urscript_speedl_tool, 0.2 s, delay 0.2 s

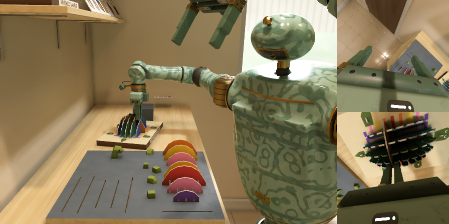R -129 390 1367, 0 100 -1, 19 1 98, 8. L 52 17 596, -45 85 -28, -52 0 85, 110. Base. Camera 490, 0 26 97, 100 -2 0

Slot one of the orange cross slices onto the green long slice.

speedl(in_tool([-0.029, -0.075, -0.069, 0.00, -0.01, -0.04]), a=5) # right
rq_move(234) # right
speedl(in_tool([0.000, 0.000, 0.000, 0.00, 0.00, 0.00]), a=5) # left
rq_move(0) # left
set_base([0.000, 0.000, 0.00])
